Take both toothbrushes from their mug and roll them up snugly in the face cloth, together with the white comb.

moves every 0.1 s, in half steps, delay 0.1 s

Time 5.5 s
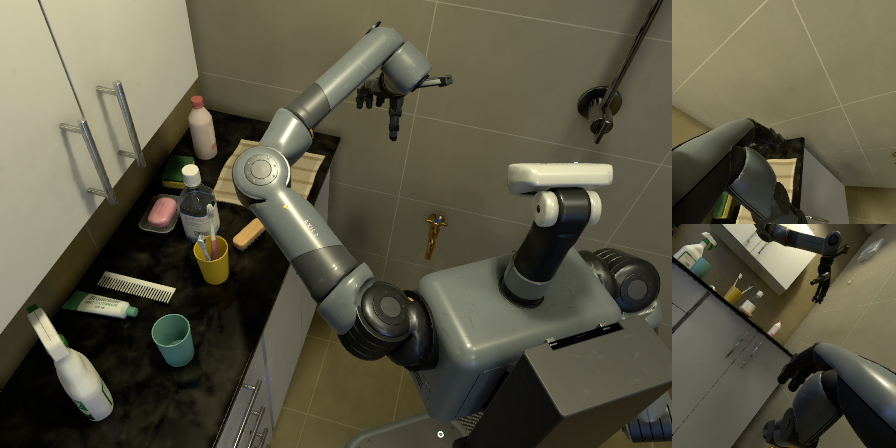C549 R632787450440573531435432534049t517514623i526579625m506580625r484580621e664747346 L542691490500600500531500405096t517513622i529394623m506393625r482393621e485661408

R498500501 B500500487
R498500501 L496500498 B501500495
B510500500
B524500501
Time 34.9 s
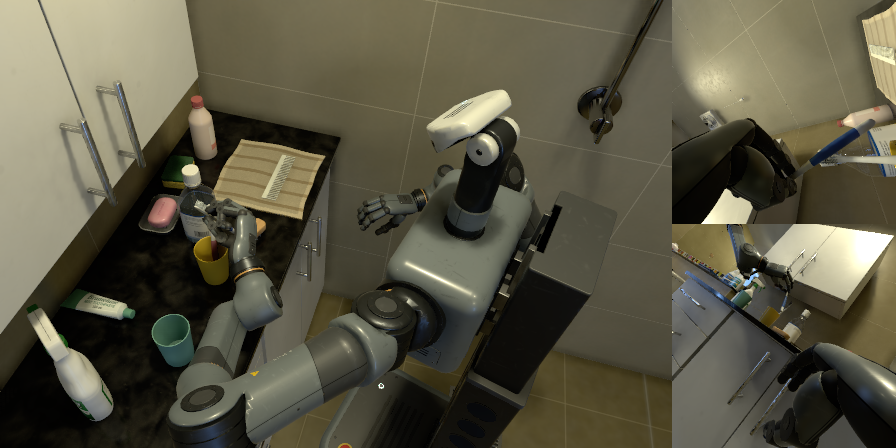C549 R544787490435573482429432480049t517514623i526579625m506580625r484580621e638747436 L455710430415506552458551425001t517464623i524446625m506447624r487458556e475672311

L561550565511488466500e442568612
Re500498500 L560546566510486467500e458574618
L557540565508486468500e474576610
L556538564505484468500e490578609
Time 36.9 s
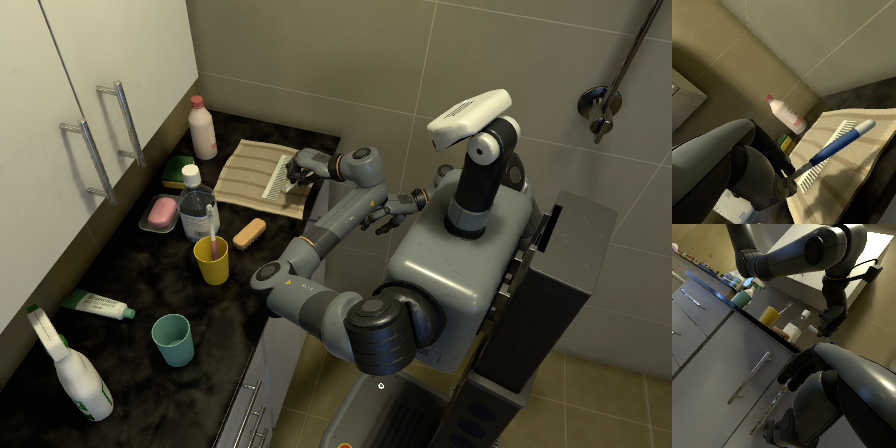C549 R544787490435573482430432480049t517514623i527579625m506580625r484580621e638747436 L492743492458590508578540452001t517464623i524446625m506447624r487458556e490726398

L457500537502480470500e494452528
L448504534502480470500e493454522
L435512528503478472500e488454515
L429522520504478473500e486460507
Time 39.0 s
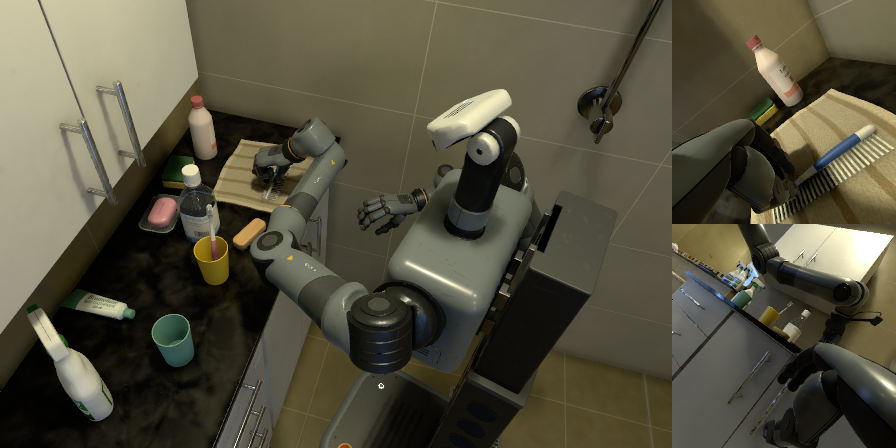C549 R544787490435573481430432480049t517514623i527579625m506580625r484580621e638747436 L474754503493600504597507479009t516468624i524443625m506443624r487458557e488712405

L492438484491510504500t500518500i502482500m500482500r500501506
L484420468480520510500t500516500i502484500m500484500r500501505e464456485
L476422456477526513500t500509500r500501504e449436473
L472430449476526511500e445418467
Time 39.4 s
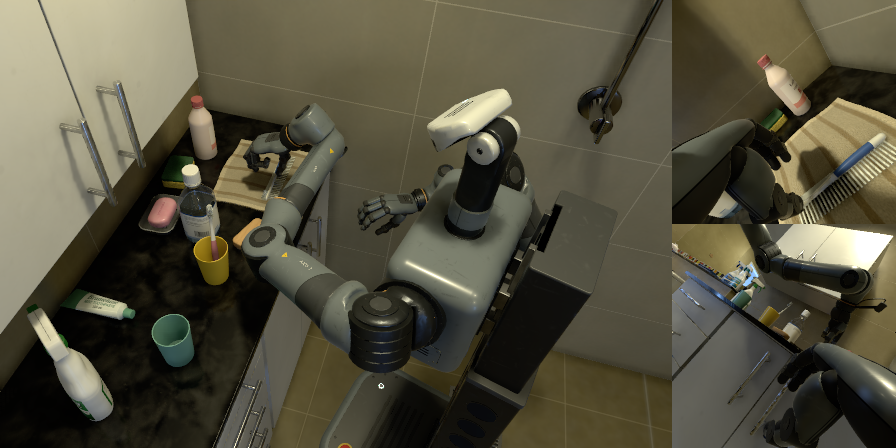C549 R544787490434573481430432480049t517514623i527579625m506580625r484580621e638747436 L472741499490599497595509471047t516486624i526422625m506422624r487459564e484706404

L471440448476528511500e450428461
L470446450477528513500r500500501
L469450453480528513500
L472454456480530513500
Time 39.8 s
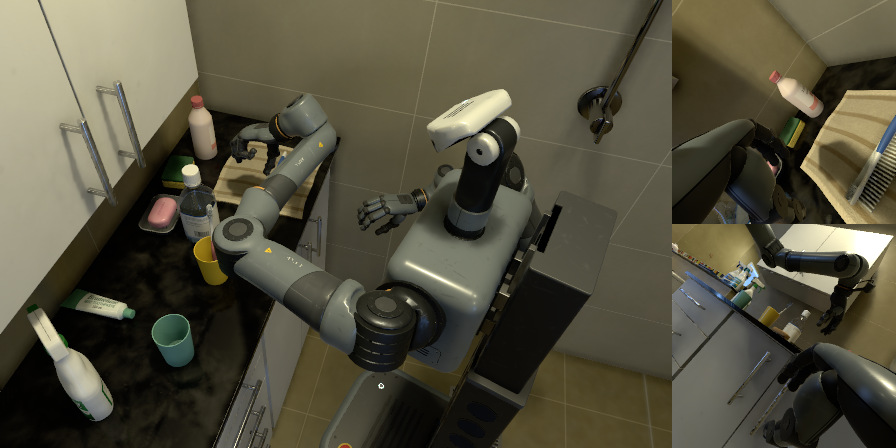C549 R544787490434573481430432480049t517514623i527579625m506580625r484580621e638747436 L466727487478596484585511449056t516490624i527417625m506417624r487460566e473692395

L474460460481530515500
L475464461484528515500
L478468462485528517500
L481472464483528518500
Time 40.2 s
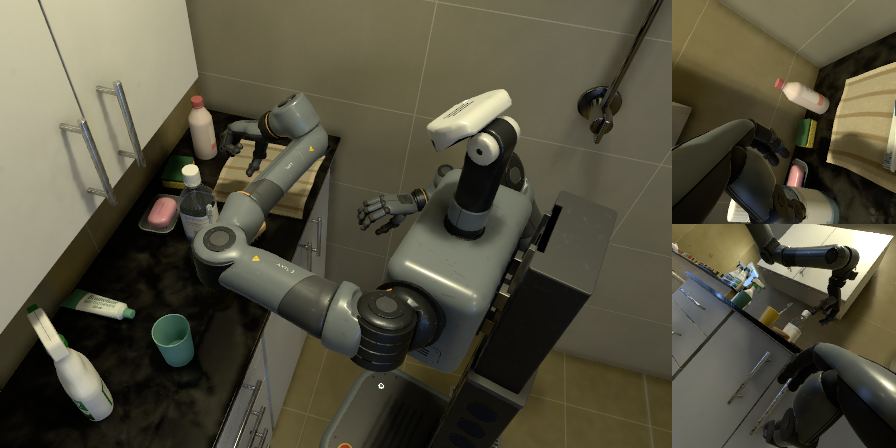C549 R544787490434573481430432480049t517514623i527579625m506580625r484580621e638747436 L459717478463590477570511429056t516490624i527417625m506417624r487460567e467686385

L484476468484526520500
L486480468485526521500
L489488469485526521500
L492492469484524523500
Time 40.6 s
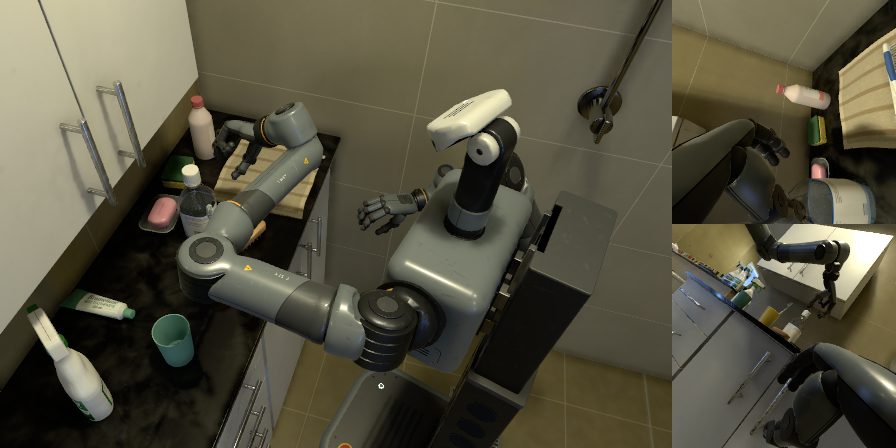C549 R544787490434573481430432480049t517514623i526579625m506580625r484580621e638747436 L455711470445580477552511415056t516490624i527417625m506417624r487460567e463681375

L498498471484524523500
L503504472485522524500
L506510470484520527500
L511516469483518528500
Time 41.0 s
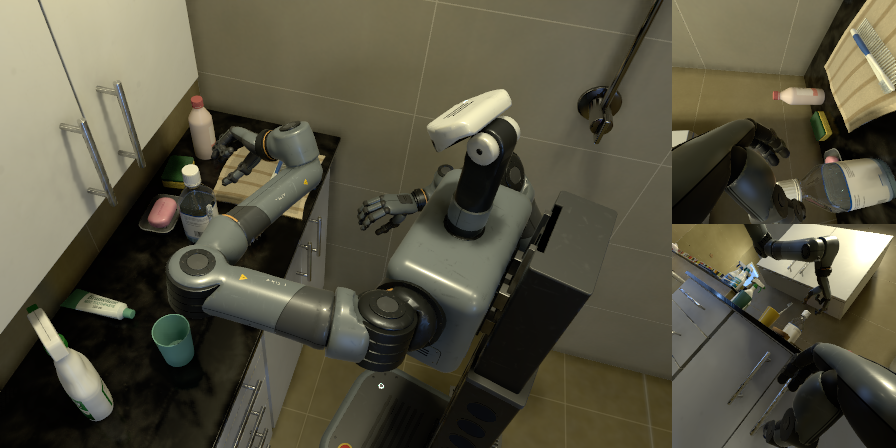C549 R544787490435573481430432480049t517514623i527579625m506580625r484580621e638747436 L454710464427566480533508406056t516490624i527417625m506417624r487460567e461679367

L517522467483516528500
L520528468483514528500
L523534466484512530500
L525540465482510531500
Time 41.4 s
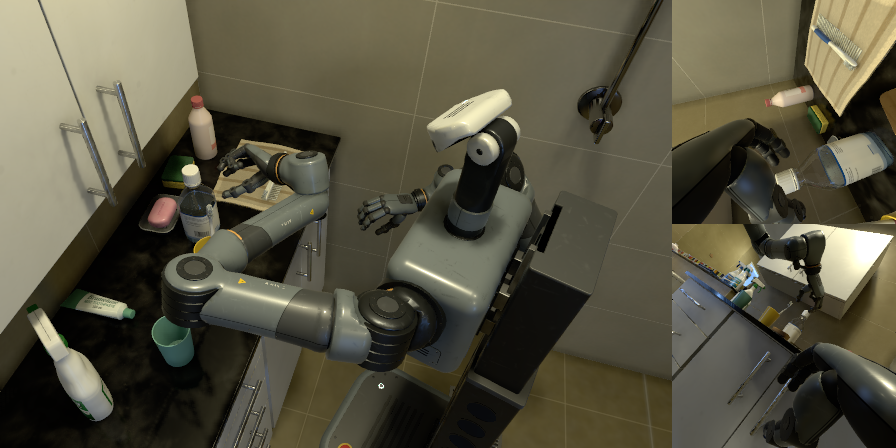C549 R544787490435573481430432480049t517514623i526579625m506580625r484580621e638747436 L457714457413545483519500402056t516490624i527417625m506417624r487460567e461679363

L525546462480508532500
L525548462482506531500
L520552461482504531500
L511550462482504531500
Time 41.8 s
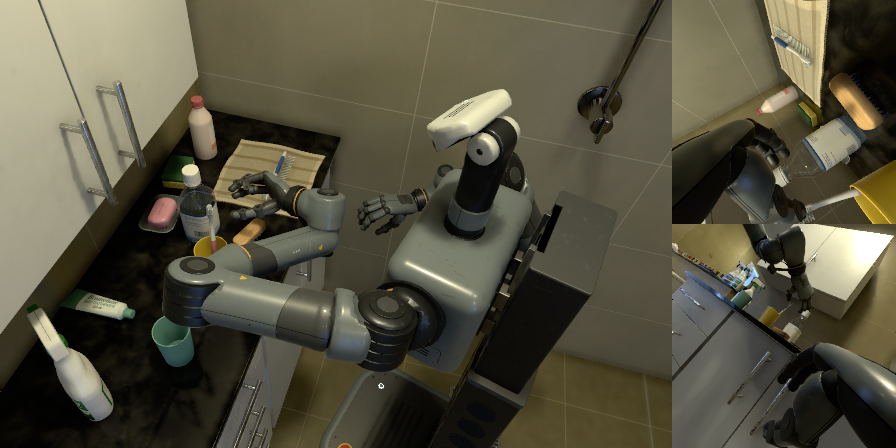C549 R544787490435573481430432480049t517514623i526579625m506580625r484580621e638747436 L462723449403521485513490401056t516490624i527417625m506417624r487460567e461681365

L493540467481504526500
L479526475486502519500e499492498
L482512488492500510500e499490498
L495504496497500502500
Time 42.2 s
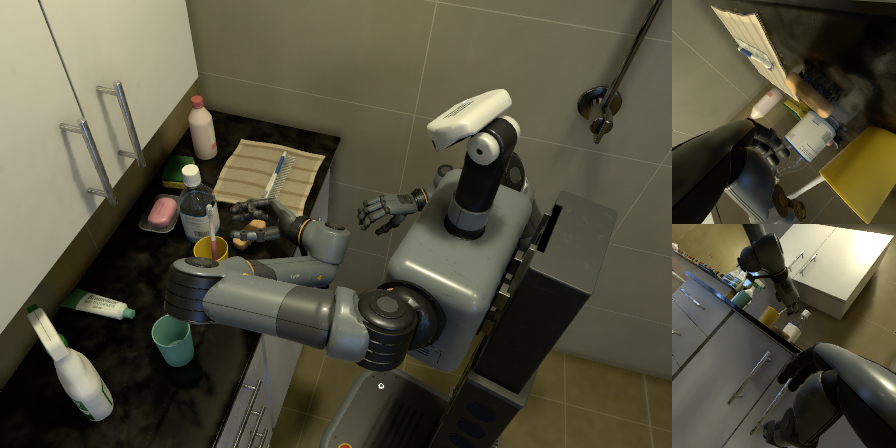C549 R544787490435573482430432480049t517514623i527579625m506580625r484580621e638747436 L461731441401498486514480403056t516490624i527417625m506417624r487460567e461682367

hold
hold
L483498499501500497500t500498500i500503500m500503500
L465498497499500496500t500495500i500505500m500505500
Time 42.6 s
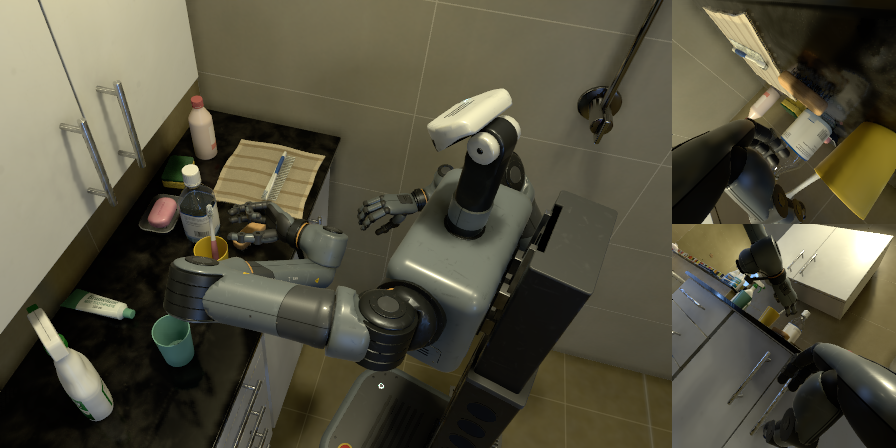C549 R544787490434573481430432480049t517514623i526579625m506580625r484580621e638747436 L461732441401498487514479403056t516490624i527417625m506417624r487460567e461682367

L461498495
L466500496t500496500i500505500m500505500
L472500497t500496500i500505500m500505500
L475500498t500496500i500505500m500505500
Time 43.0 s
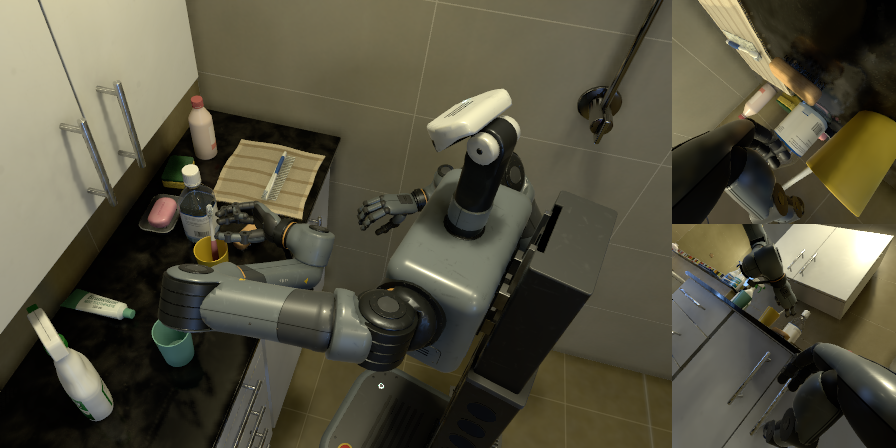C549 R544787490435573481430432480049t517514623i526579625m506580625r484580621e638747436 L453731440401500487513478403047t516485624i526422625m506422624r487460567e460680361

L484500498t500496500i500505500m500505500
Lt500496500i500505500m500505500
Lt500495500i500505500m500505500
Lt500495500i500505500m500505500
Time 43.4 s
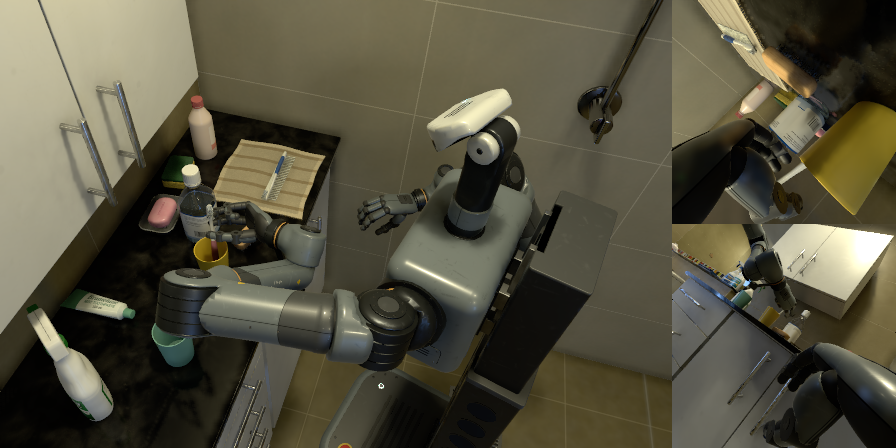C549 R544787490435573481430432480049t517514623i526579625m506580625r484580621e638747436 L450731440401500487513478403036t516481624i526428625m506428624r487460567e460679358

Lt500495500i499505500m500505500
Lt500495500i499505500m500505500
Lt500495500i499505500m500505500
Lt500495500i499506500m500505500
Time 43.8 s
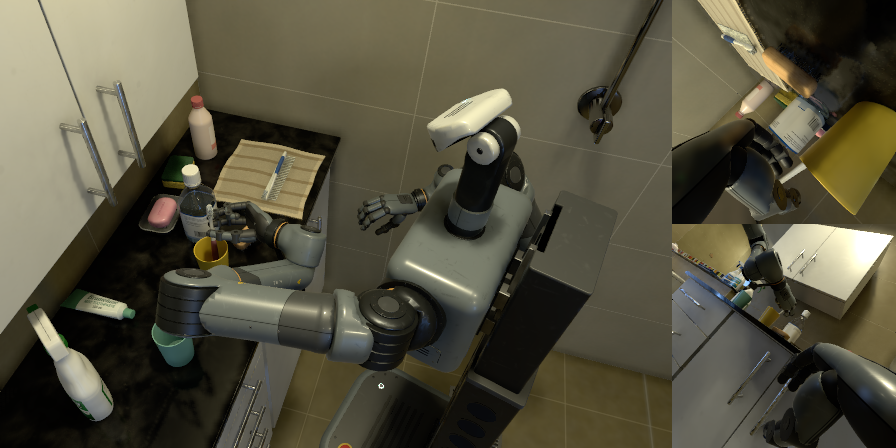C549 R544787490435573481430432480049t517514623i526579625m506580625r484580621e638747436 L450731440401500487513478403025t517475624i525434625m506434624r487460567e460679358

Lt500495500i499506500m500505500
Lt500494500i499506500m500505500
Lt500494500i499506500m500505500
Lt500494500i499506500m500505500
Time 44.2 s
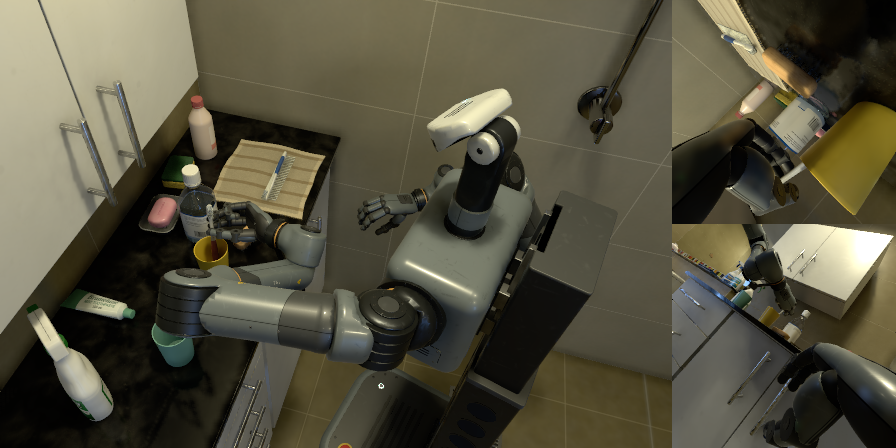C549 R544787490435573481430432480049t517514623i526579625m506580625r484580621e638747436 L450731440401500487513478403012t517470624i525441625m506440625r487460567e460679359

Lt500494500i499506500m500505500
Lt500494500i500503500m500505500
Lt501496499i500503499m500501500
Lt501492497i500505498m500502498r500500498
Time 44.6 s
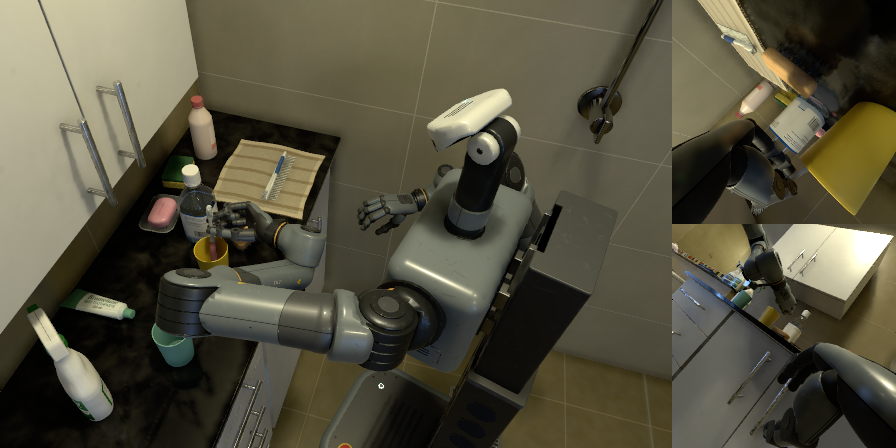C549 R544787490435573481430432480049t517514623i526579625m506580625r484580621e638747436 L450731440401500487513478403003t516465625i524445626m506445625r487460567e460679359

Lt502488495i499507497m500503497r500500497
Lm500504497
L500496500t501488496i499508497m500505498r500500497
L501480502r500500497
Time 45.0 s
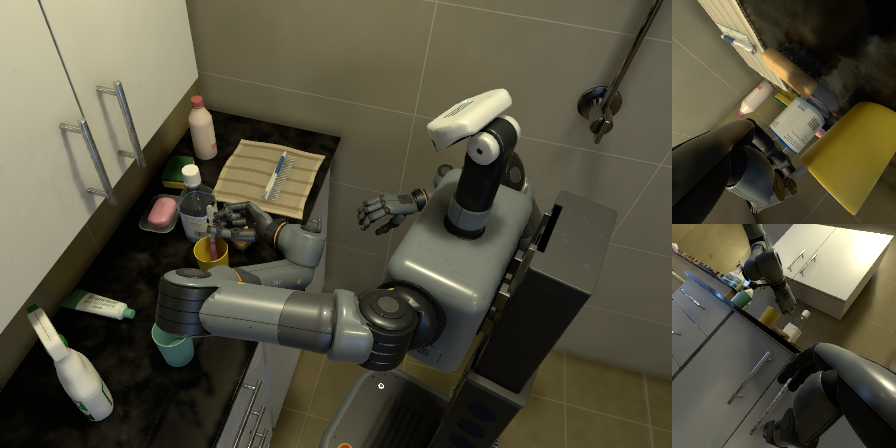C549 R544787490435573481430432480049t517514623i526579625m506580625r484580621e638747436 L450731440401500487513478403002t517464624i524446625m506446624r487460564e460679359

L499460503e503472493
L499442506r500500497e505460490
L499430506
L500424507
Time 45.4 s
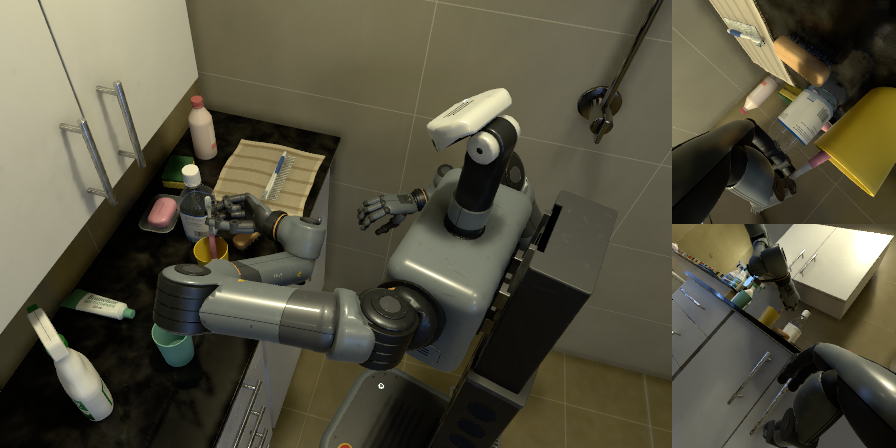C549 R544787490435573481430432480049t517514623i526579625m506580625r484580621e638747436 L450723440401500487513479403001t516464624i524446625m506446624r487460561e461674357

L499426506r500499497
L499438506
L501452504e508470490
L499472503
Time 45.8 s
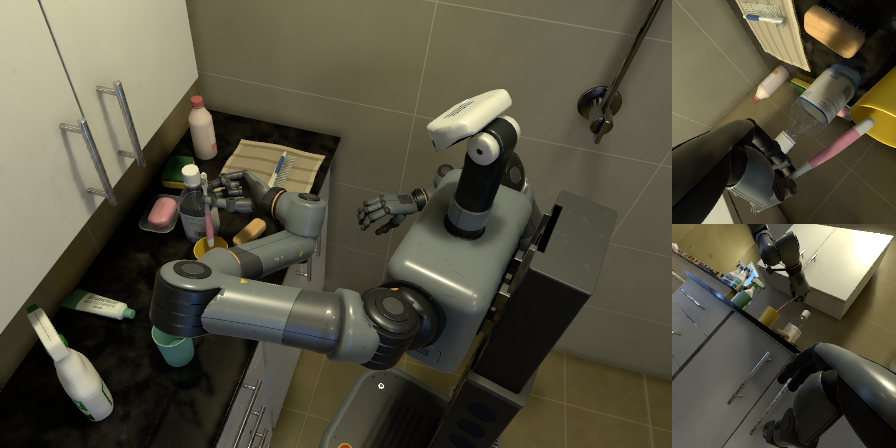C549 R544787490434573481430432480049t517514623i527579625m506580625r484580621e638747436 L450708442401500487513478403001t516464624i524446625m506446624r487459558e462667353

Lr500499499
hold
hold
hold
L505490516507496496500
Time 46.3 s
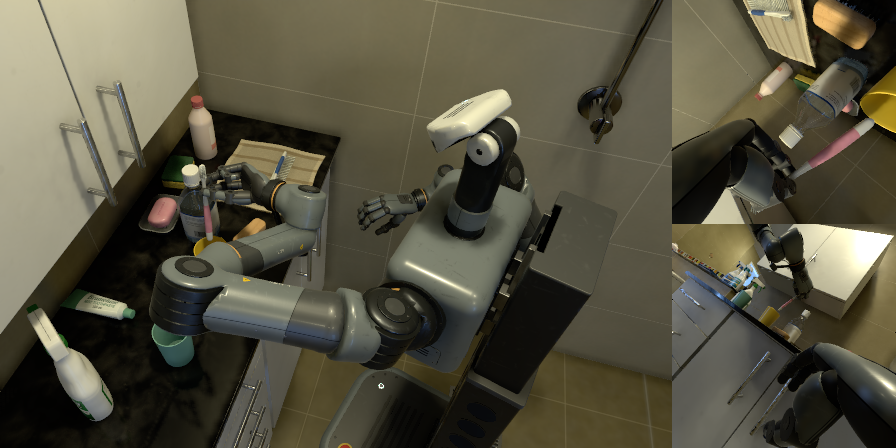C549 R544787490435573481430432480049t517514623i526579625m506580625r484580621e638747436 L449704442401500487513478403001t516464624i524446625m506446624r487458556e463664352

L509482535512490490500
L518494560517484486500
L525512579522482486500
L529528588524480482500e516534609
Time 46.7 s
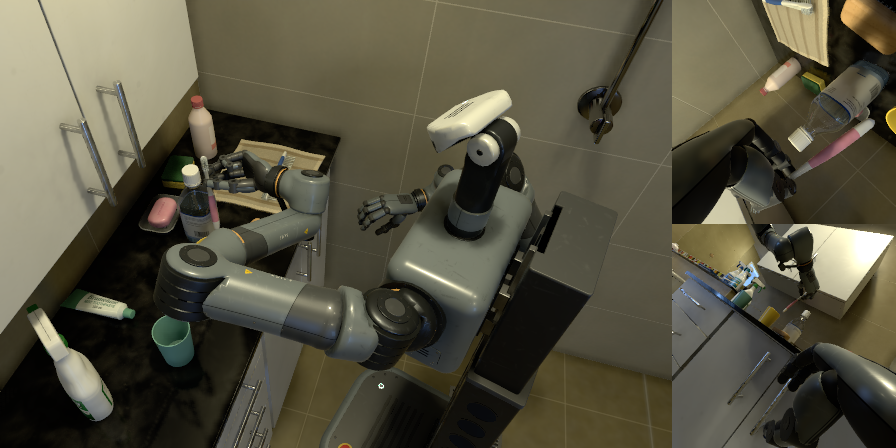C549 R544787490435573482430432480049t517514623i526579625m506580625r484580621e638747436 L451703449402508480519486403001t516464624i524446625m506446624r487458556e463666361

L529534588524480482500e526538605
L531536585525482484500e531542595
L531540580524482482500
L529540574524484482500
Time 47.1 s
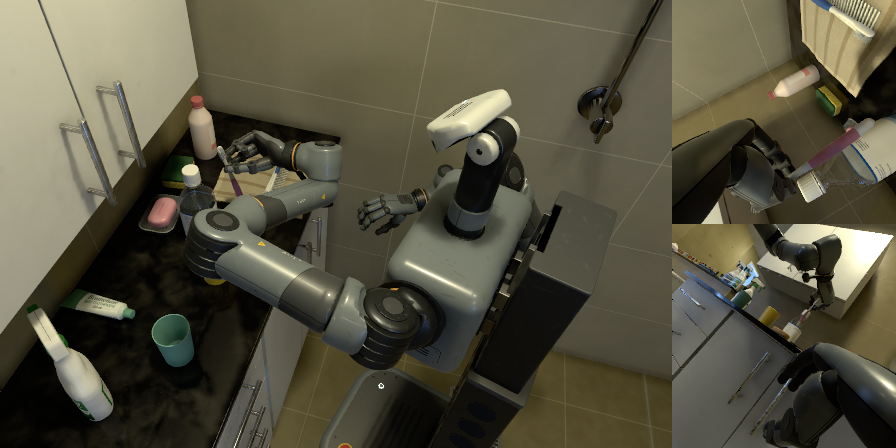C549 R544787490435573482429432480049t517514623i527579625m506580625r484580621e638747436 L458711468409525468533501406001t516464624i524446625m506446624r487458556e468675385

L527538571524484482500
L526536562523482480500
L525534553523484480500t503488496r500499500
L523532547524484482500
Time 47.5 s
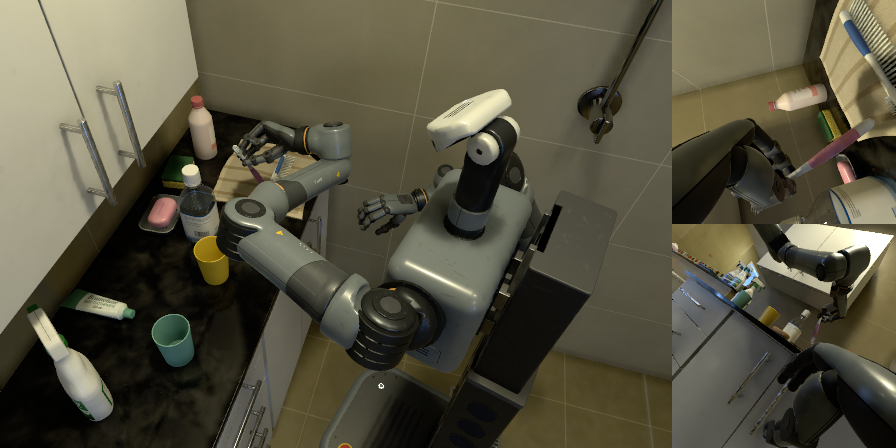C549 R544787490435573482429432480049t517514623i527579625m506580625r484580621e638747436 L464720484419544461548511413001t516464624i524446625m506446624r487458556e477685401

L520526537524484482500e533524529
L519522528525484479500e526520521
L517518522524484477500e521518517
L514516515522484479500e514514510
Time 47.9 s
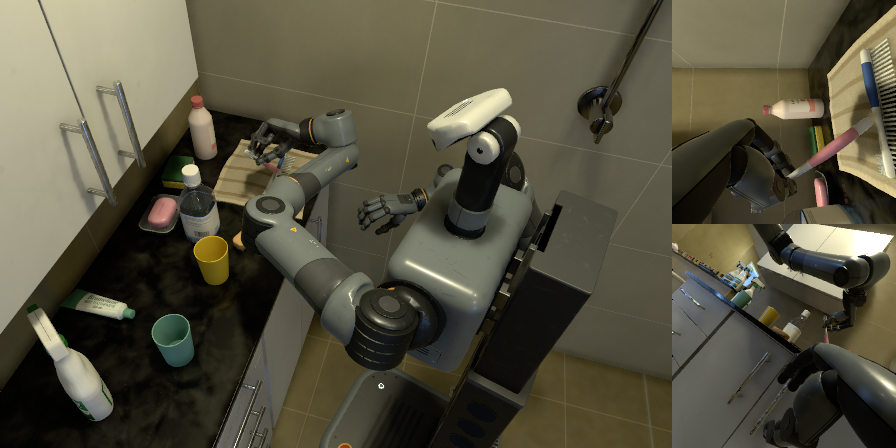C549 R544787490435573481430432480049t517514623i527579625m506580625r484580621e638747436 L470728493435565461563518424001t517464624i524446625m506446624r486457556e486693409

L514512510523484480500e507516500
L512510504525484479500
L511510502525484479500
L510510501522484479500
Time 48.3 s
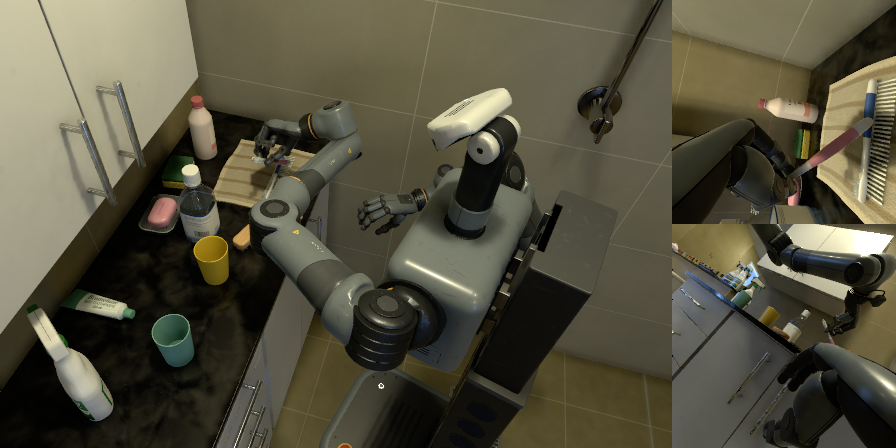C549 R544787490434573481430432480049t517514623i527579625m506580625r484580621e638747436 L473731496449579466574520435001t517464624i524446625m506446624r486457556e487695409

L508510502522482479500
L509512503523482480500e495506496
L508516505523482480500e492498495
L508518505523482480500e491492497
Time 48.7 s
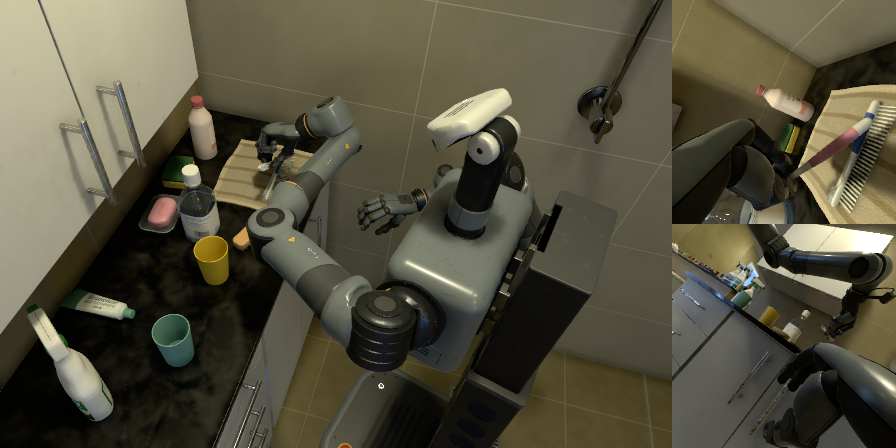C549 R544787490434573481430432480049t517514623i527579625m506580625r484580621e638747436 L476734496467591476585517449001t517464624i524446625m506446624r486457556e487699408

L507522507522480479500e495500496
L508526512523480480500e501514497
L509534513523480480500e503524498
L507546514523482480500t501488496e504534495
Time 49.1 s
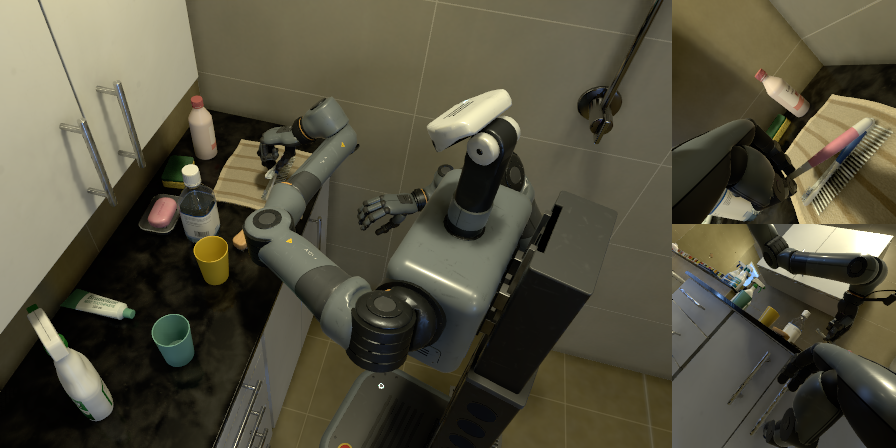C549 R544787490435573481430432480049t517514623i526579625m506580625r484580621e638747436 L478740499486599491594511468001t517464624i524446625m506446624r486457556e486701407

L504558514520482482500e508538495
L503560508514488488500e507532496
L501554502507496496500
L496542501
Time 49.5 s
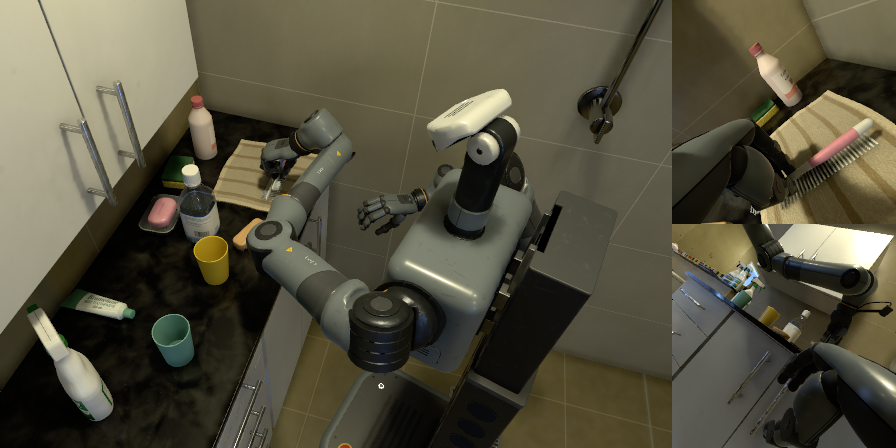C549 R544787490435573481430432480049t517514623i527579625m506580625r484580621e638747436 L480751502497600502598504479001t516464623i524446625m506446624r486457556e487707406

L494528502
L496514501
L497504499
hold
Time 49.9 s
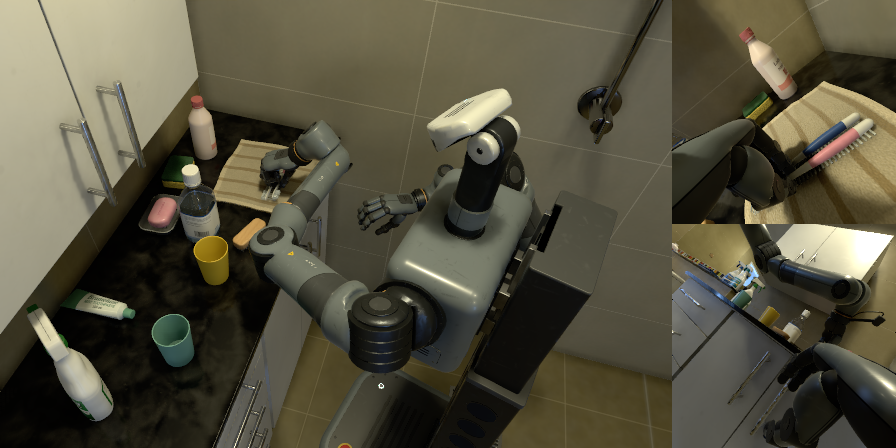C549 R544787490435573481430432480049t517514623i526579625m506580625r484580621e638747436 L479758502497600503598504479001t516464623i524446625m506446624r486457556e488710406

hold
L502498499t501491498i500506498m500503499
L502494499t500497499i500502499m500501499
L502492499t500501500i500499500m500499500
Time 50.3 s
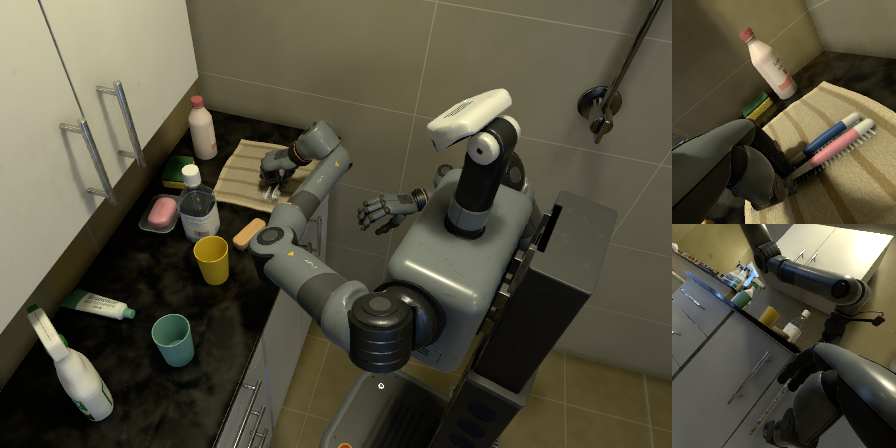C549 R544787490435573481430432480049t517514623i526579625m506580625r484580621e638747436 L479757502497600503598504479002t516465624i524446625m506446624r486457556e488710406

L504492499t500501500i500498500
L504486499t500502500i500498500m500498500
L502478499t500502500i500498500m500497500
L499468498t500505500i501494500m500494500r500501502
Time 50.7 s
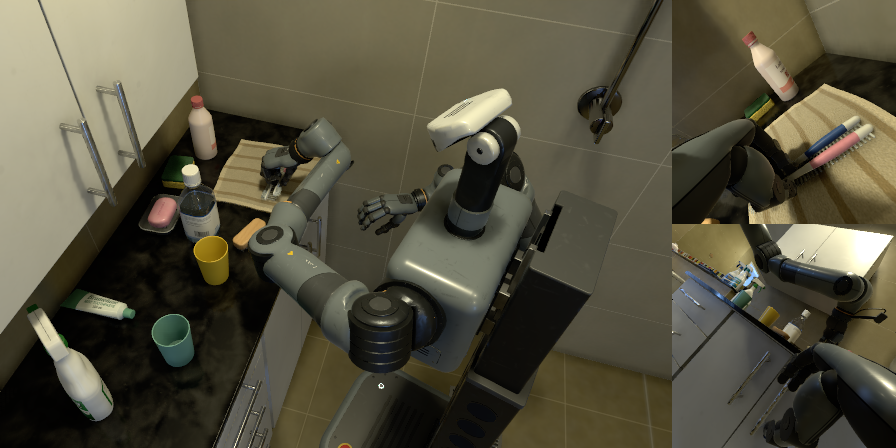C549 R544787490435573481430432480049t517514623i526579625m506580625r484580621e638747436 L479755502497600503598504479006t516467624i524444625m506444624r486457556e488709406

L498464501t501503500i501493500r500501505
L500476500t501501500r500501505
Li500498500r500501505
Lm500499501r500501505
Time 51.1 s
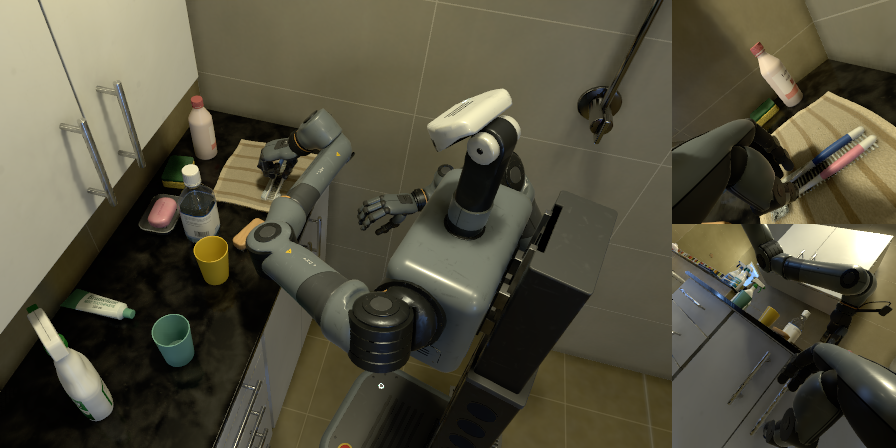C549 R544787490434573481430432480049t517514623i526579625m506580625r484580621e638747436 L479749502497600503598504479015t517470624i525438625m506439624r487458561e487707406

Lt500499500r500501504
Ri500501500 Lm500499500r500501503
Rt500497501i501504501m500495498r500499500
Rt500489501i501513501m500482489r501485495 Lr500500501
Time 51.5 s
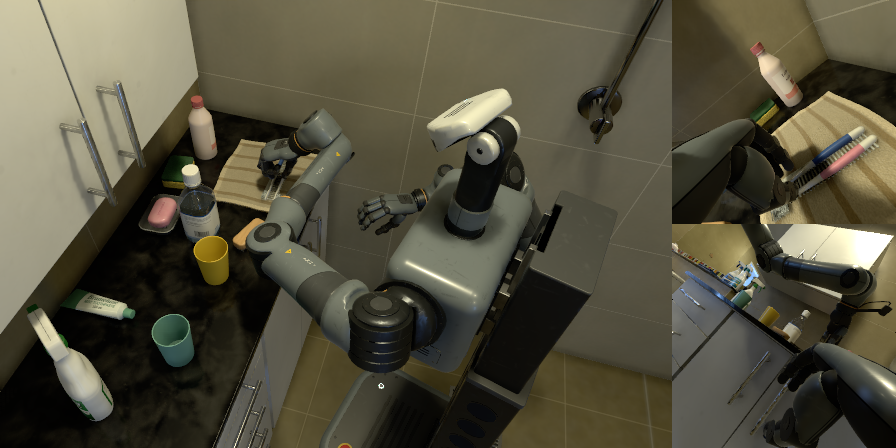C549 R544787490435573481430432480050t517514623i527580625m506580625r484580621e638747436 L479749502497600503598504479014t517469624i525438625m506438625r487460566e487707406

Rt500480500i502520500m500469472r503467478 Lr500500501
Rt500477498i502521498m500469459r502464459
Rt500483497m500483464r501476455 L500500500
Rm500493478r500490470
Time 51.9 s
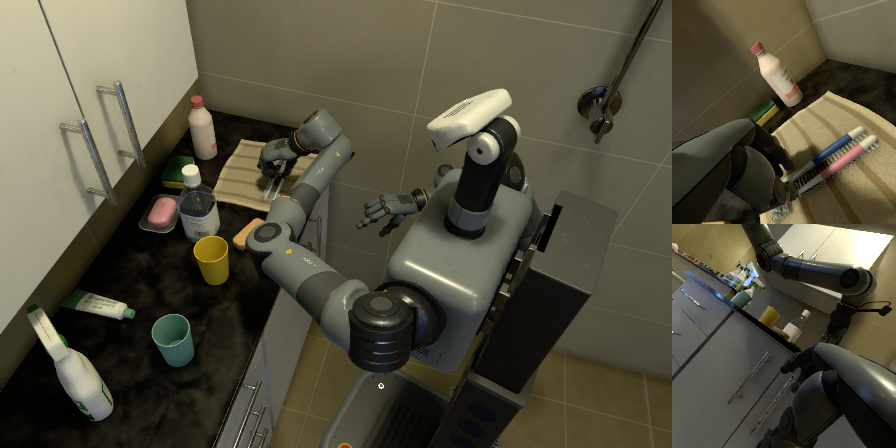C549 R544787490435573481430432480065t517492623i529602625m506546591r487544591e638747436 L479749502497600503598504479014t517469624i525438625m506438624r487460567e487707406

hold
Rm500499496r500499494
Rr500500495
Lt500505501i501494501m500503498
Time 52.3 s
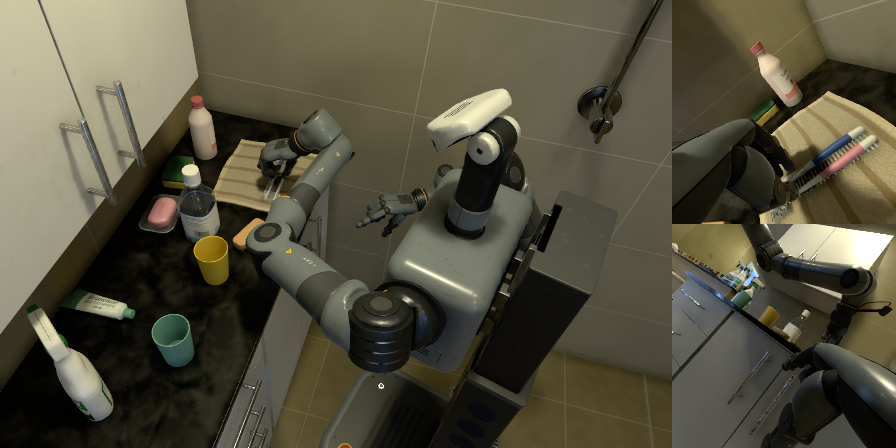C549 R544787490435573481430432480071t517487622i529605624m506544576r487540569e638747436 L479749502497600503598504479014t517469624i525438625m506438624r487460567e487707406

Lt499518502i502479503m500514486
Lt499533501i503466501m500520468
Lt500538497i503464497m500513460
Lt501529496m500504467
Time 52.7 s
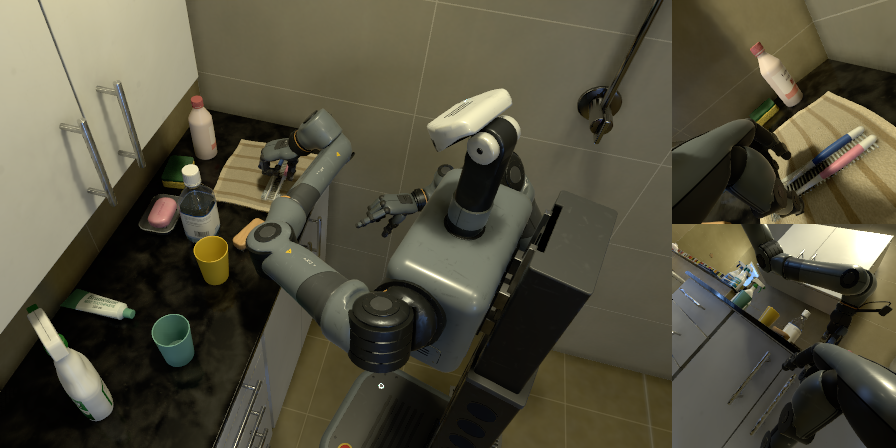C549 R544787490435573481430432480071t517487622i529605624m506544575r487540566e638747436 L479749502497600503598504479040t516491626i527412628m506455602r487460567e487707406

Li501488497m500500481
hold
Lm500500497
R498496501t500506502i500498501 L500498500t500498500i499507501
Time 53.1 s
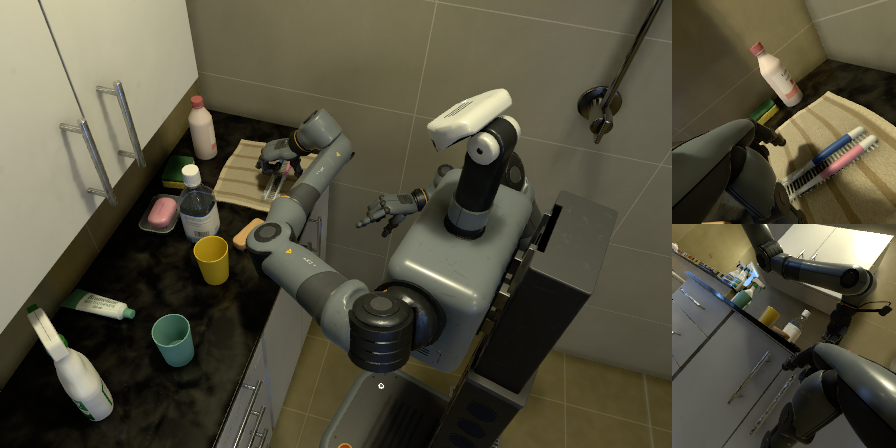C549 R544787490435573481430432480071t517487622i529605624m506544575r487540566e638747436 L479749502497600503598504479070t517512622i529394624m506457576r487460567e487707406

R484480508501500494500t500512502i499492501 L501492497499502498500t500493501i499512501
R467460519502502489500t500514502i499489501 L501486494499504498500t500489502i499512501
R453442533505504485500i499488500 L502490489496506498500t500487500i499512496
R444432546508506483500t500506500i499489494 L506500484495508496500t500486494i499512489
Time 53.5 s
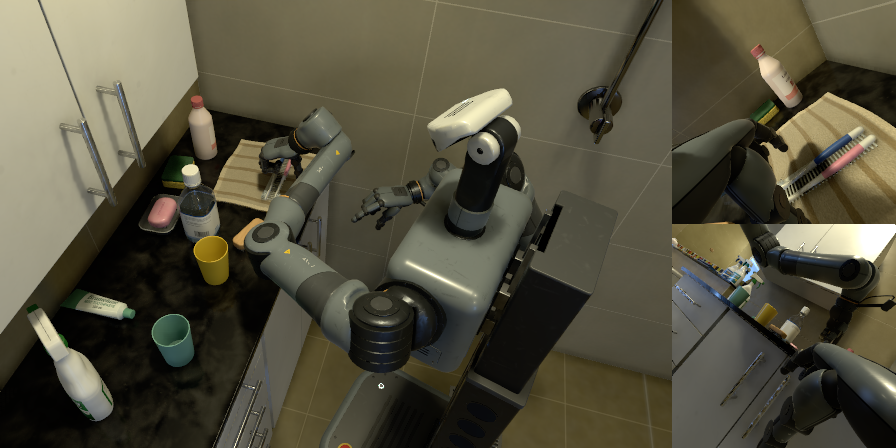C549 R539781493439577483426436480055t517498624i528595625m506544575r487540566e639747439 L480747501498600502597503477057t517505623i528407625m506456575r487460567e486706405

R443432559509512480500i499488489 L512512478496510498500t500488491i499513485
R448438567510518479500t500488498i499488485 L515520476498508501500t500488485i499511488e481510479
R456446572511522481500i499489489 L518520476501506502500t500489489i499510494
R463454575511526481500i499490494 L520518475502504503500t500489493i499509498
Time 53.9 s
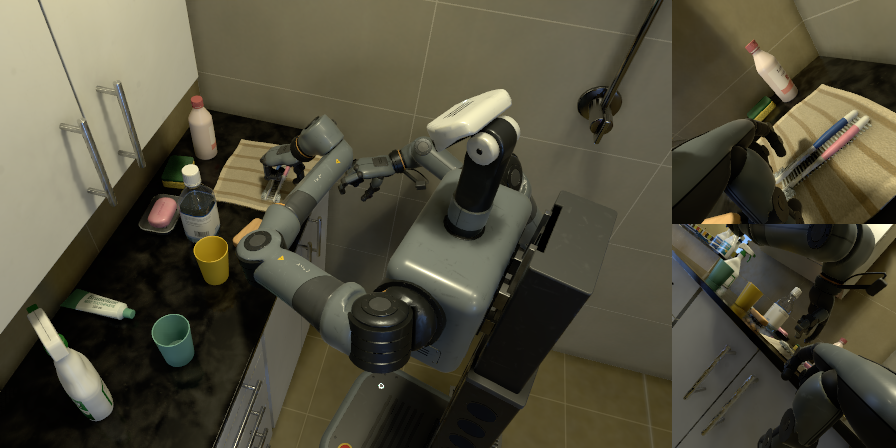C549 R526766509452588496414452485050t517494624i527578611m506544575r487540566e636748460 L483750496498600501595502470029t517486610i527425610m506456575r487460567e482709401

R468464571510530482500t500507501i500500502 L521518474504502507500t500491497i500504499
R469470566507532481500t501528501i500491497m500500498r500501498 L524514475505502508500t500499499i500503499
R464470559501532480500t500506500i500496499m500500499r500501500e451508553 L523510473505502508500t500500499i500504499m500500498r500500499
R456468550496530479500t500503498m500500501e438506562 L526504474505502508500t500499500i500501500m500500499r500501500
